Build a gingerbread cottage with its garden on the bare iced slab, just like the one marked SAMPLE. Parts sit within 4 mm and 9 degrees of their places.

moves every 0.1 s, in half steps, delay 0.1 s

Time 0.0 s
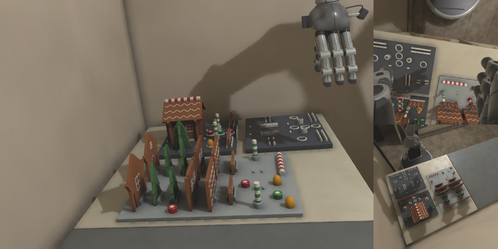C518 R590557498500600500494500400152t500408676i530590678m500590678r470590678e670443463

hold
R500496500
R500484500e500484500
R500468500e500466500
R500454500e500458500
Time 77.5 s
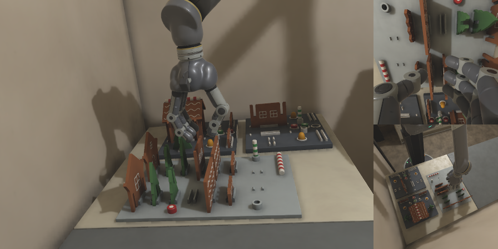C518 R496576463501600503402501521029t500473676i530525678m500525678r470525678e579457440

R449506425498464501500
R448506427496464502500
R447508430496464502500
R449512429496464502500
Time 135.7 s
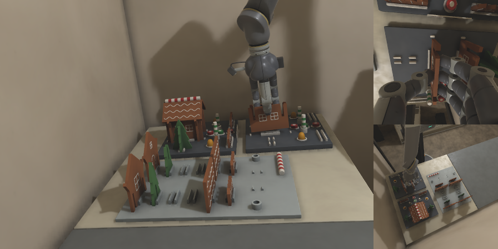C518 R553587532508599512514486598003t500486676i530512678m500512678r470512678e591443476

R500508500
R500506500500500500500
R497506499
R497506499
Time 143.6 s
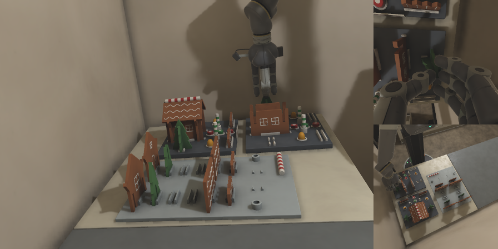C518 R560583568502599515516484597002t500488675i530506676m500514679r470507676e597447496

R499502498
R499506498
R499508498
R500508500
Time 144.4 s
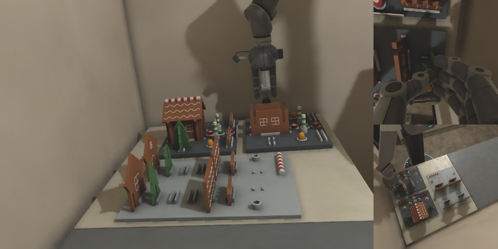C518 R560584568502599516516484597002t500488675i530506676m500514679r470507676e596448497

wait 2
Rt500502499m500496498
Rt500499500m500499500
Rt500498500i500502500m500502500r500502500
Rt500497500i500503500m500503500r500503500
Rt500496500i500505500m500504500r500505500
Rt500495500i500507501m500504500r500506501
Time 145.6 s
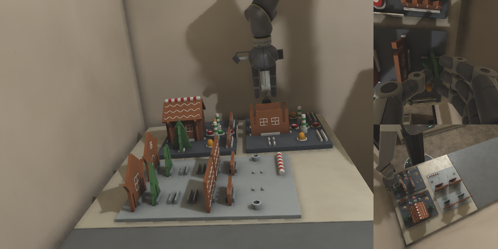C518 R560585568502599515516484597013t500481676i530516678m500518678r470516678e596448497

hold
hold
R500492500
R500478500
R493466490500496500500
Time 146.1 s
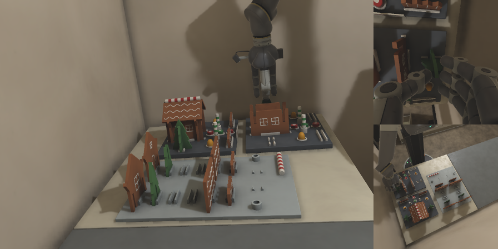C518 R560583568502599515516484597013t500481676i530516678m500517678r470516678e597447496

R479456474499490498500
R458460453497482499500
R439472436497474499500
R432482426497472499500
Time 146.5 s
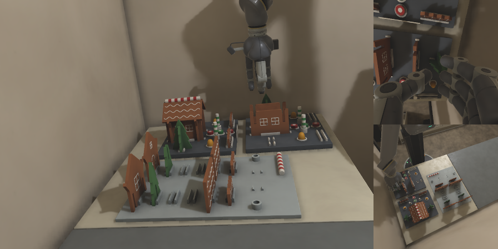C518 R553575560501599515505485599013t500481675i530516678m500517678r470516678e598443492

R428484423498470501500
R430484422498470501500
R430484422498470501500
R430486422498470501500
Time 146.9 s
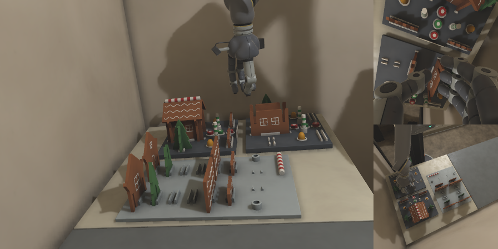C518 R536571541497599513480486597013t500481675i530516678m500517678r470516678e596440482

R429488421498470501500
R430488422498470501500
R428490423498470501500
R428490423498470501500
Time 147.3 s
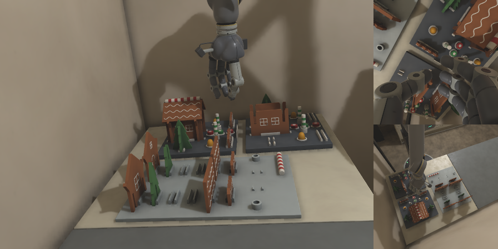C518 R522568525494599511460487591013t500481675i530516678m500517678r470516678e594440477

R429490421499470503500
R430492422499470503500
R429494421501470502500
R428496423501470502500
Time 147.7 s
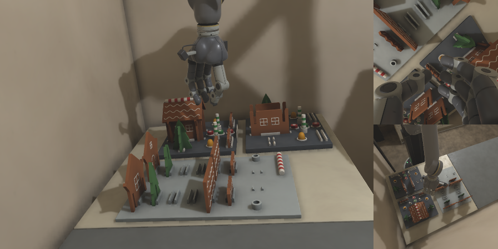C518 R506567508491599509440487579013t500481675i530516678m500517678r470516678e590443472

R428496423502468504500
R430498422500468504500
R429498421499470503500
R428500423502470504500
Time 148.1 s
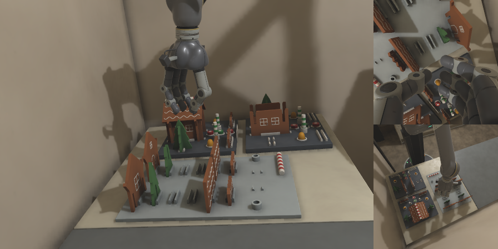C518 R489566488487599507421486560013t500481675i530516678m500517678r470516678e583450466

R428504423502470504500
R429504421502470504500
R429504421502470504500
R428504423504470505500
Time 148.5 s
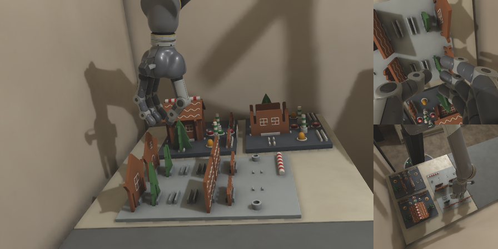C518 R475566472484599505411484543013t500481675i530516678m500517678r470516678e577457462

R430504422504470505500
R435508429503472505500
R445518440502478504500
R463526460501484502500
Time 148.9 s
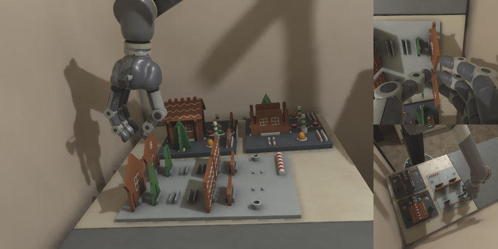C518 R459569454481598504404480520013t500481675i530516678m500517678r470516678e567475454

R483528484
R496520497
R501508502499500503500
R501502502
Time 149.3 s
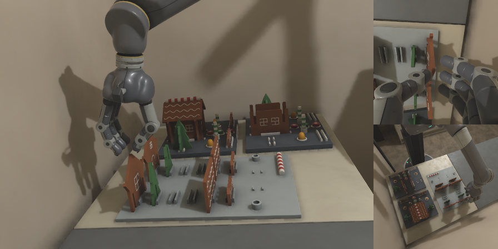C518 R457573451480598504403480517013t500481675i530516678m500517678r470516678e566480453

hold
hold
hold
R500518500
R500536500
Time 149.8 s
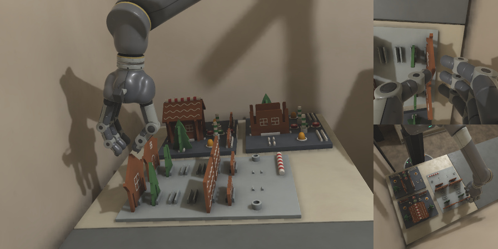C518 R457573452480598503404479517013t500481675i530516678m500517678r470516678e566479454

R500546500
R500546500
R500538500
R500524500
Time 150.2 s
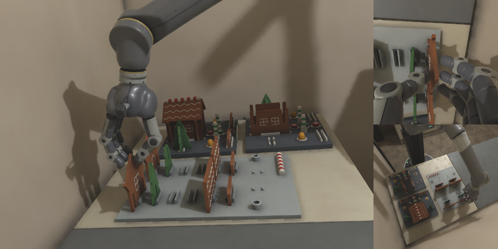C518 R457583452480598503404480517013t500481675i530516678m500517678r470516678e564484454

R500512500
hold
hold
R500498500
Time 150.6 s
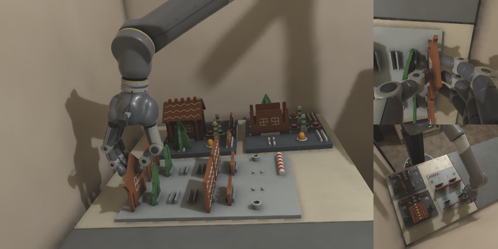C518 R457586451480598503404479517013t500481675i530516678m500517678r470516678e564485454

hold
Rt500501500i500499500m500499500r500499500
Rt500504500i500495500m500495500r500496500
hold
Rt500504500i500495500m500495500r500496500
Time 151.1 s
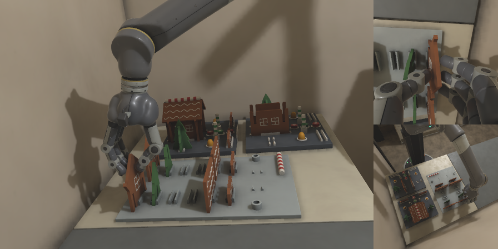C518 R457586451480598503404479517011t500482675i530515678m500516678r470515678e564485454

Rt500504500i500495500m500495500r500496500
Rt500499500i500495500m500495500r500496500
Rt500501500i500499500m500499500r500501500
Rt500505498i500498499m500499499r500499499
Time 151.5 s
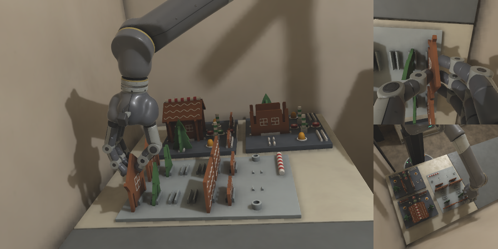C518 R456586451480598503404479517004t500484676i530511679m500511679r470512678e564485454

Rt500510496i500498498m500498498r500498499
Rt500512495i500496498m500496498r500495498
Rt500510496i500495498m500495498
R500498500t500510496
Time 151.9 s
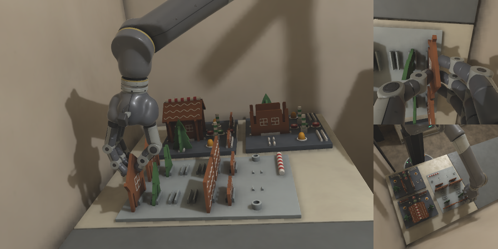C518 R457586451480598503404479517003t500485675i530511678m500511678r470512678e564485454

R500496500r500495498
R500486500
R500474500
R500458500
R500442500
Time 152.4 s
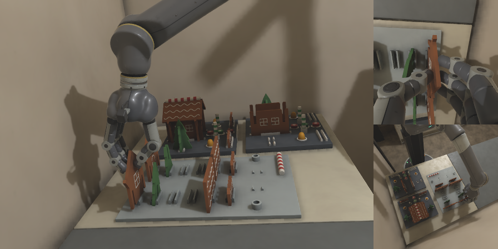C518 R456582451480598503404479517003t500485675i530511678m500511678r470512678e565482454

R504422505
R511404508
R528408527
R550428549e542414533
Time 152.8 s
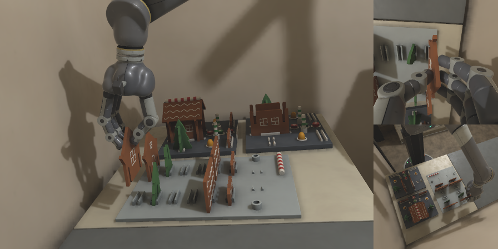C518 R457566452479598503404479517003t500485675i530511678m500511678r470512678e568474454

R566454569
R573472576
R578482576
R578486576
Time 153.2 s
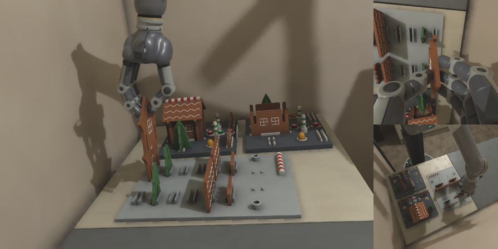C518 R470555466479598503404479517003t500485675i530511678m500511678r470512678e578455462

R576488577
R577488579
R578490576
R578492576
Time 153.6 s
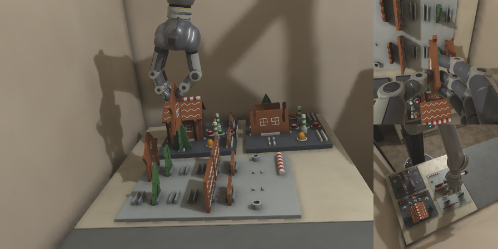C518 R490552486479598503404479517003t500485675i530511678m500511678r470512678e594440472

R577494579
R577496579
R577498579
R577500579
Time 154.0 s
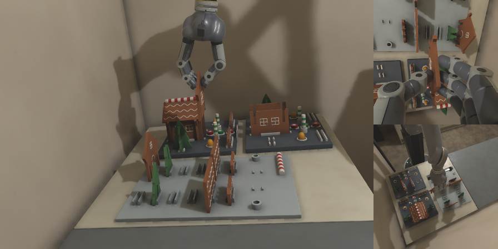C518 R507551503479598503404479517003t500485675i530511678m500511678r470512678e605433479

R578504576
R578508576500498500500
R576510577
R577512579
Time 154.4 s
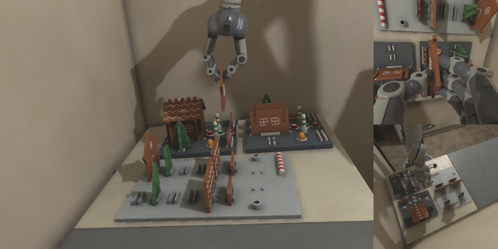C518 R524552521479598503404478516003t500485675i530511678m500511678r470512678e614429485

R576514577501500497500
R576514577
R567518566
R553528550
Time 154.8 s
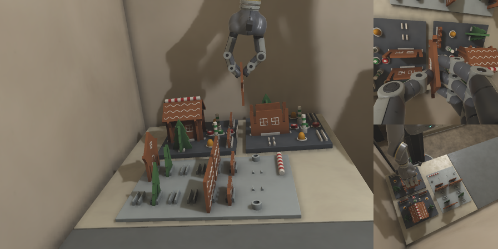C518 R538555536479598503403479516003t500485675i530511678m500511678r470512678e619428490

R530534530
R510534511
R500522500
hold
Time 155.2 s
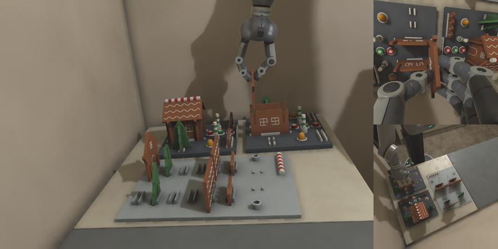C518 R546562544479598503403479516003t500485675i530511678m500511678r470512678e620430495

hold
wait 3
R500500500
hold
R500502500499502498500
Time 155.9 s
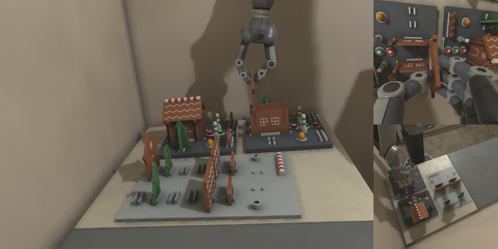C518 R546563544480598503403479516003t500485675i530511678m500511678r470512678e619431495

hold
R497502499499502498500
R497504499
R498508501499500498500
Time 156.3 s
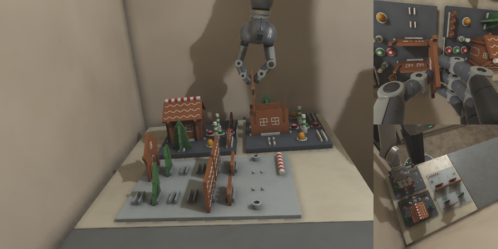C518 R545563543481598503403481517003t500485675i530511678m500511678r470512678e618431495

R500510500
R500510500499502498500
R500510500i500494497m500494498
R500510500
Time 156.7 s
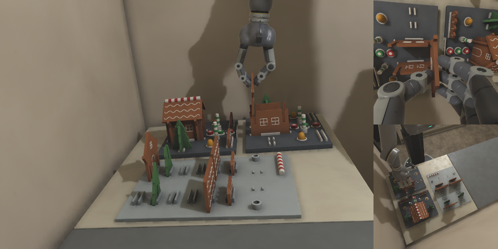C518 R545565544482598503403482518002t500486675i530511678m500511678r470512678e617432496

R500510500
R500510500
R499510498
R499510498
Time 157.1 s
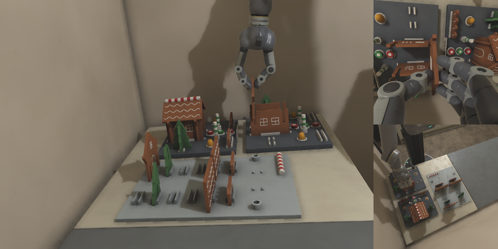C518 R545568544482598503403482518002t500486675i530510678m500511678r470512678e616434497

R500510500
R500510500
R500510500
R500512500
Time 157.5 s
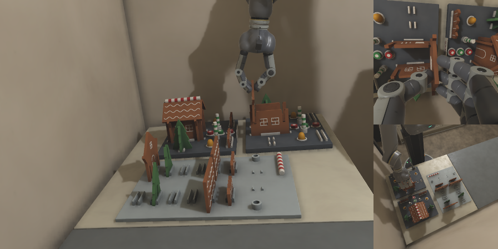C518 R545570544482598503403482518002t500486675i530510678m500511678r470512678e615434498

R500512500499500498500
R500510500
R500510500
R502510499
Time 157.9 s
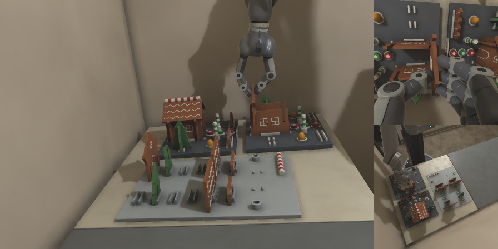C518 R545573544483599502403483518002t500486675i530510678m500511678r470512678e613436499

R502510499
R500512500
R499512498
R499510498
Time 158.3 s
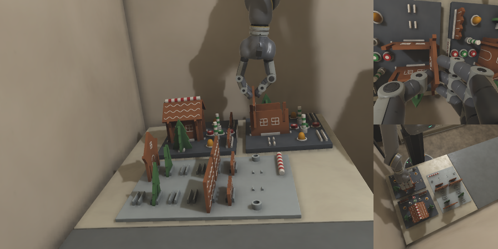C518 R545576544483599502403483518002t500486675i530510678m500511678r470512678e612437500

R500510500
R500510500
R500510500
R500510500499500498500
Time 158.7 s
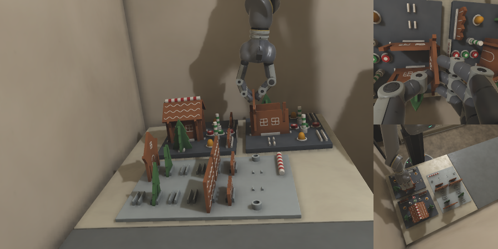C518 R545578543483599502403483518002t500486675i530510678m500511678r470512678e611438501

R500512500
R500512500
R500510500
R500510500
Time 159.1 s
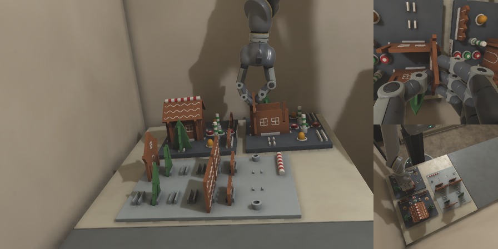C518 R545581544484599502403484518002t500486675i530510678m500511678r470512678e610440502

R499510498
R499510498
R502512499
R502512499
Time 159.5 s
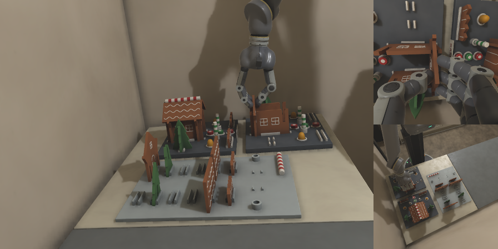C518 R545583543484599502403484518002t500486675i530510678m500511678r470512677e609441503

R500500500
hold
hold
hold
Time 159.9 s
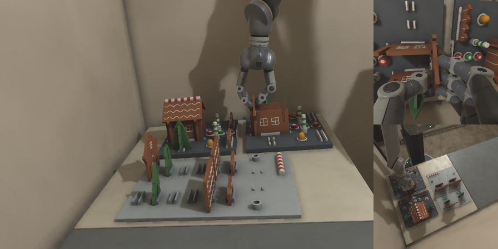C518 R545583543484599502403484518002t500486675i530511678m500511678r470512678e609441502

hold
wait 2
R501502502
R500504504499498498500
R500508504
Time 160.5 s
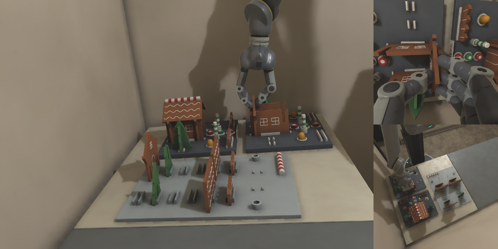C518 R545583543484599502403484518002t500486675i530511678m500511678r470512678e609441503

R501512502
R500500500
R501500502
hold
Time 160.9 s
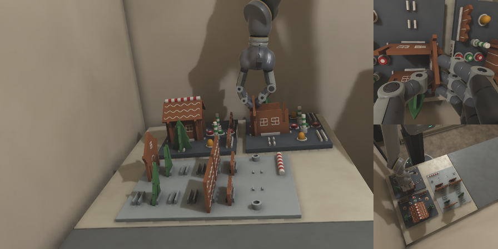C518 R545583543485599502403485517002t500486675i530511678m500511678r470512678e609441503

Rt500508497i500495499m500493497
hold
hold
R500500500
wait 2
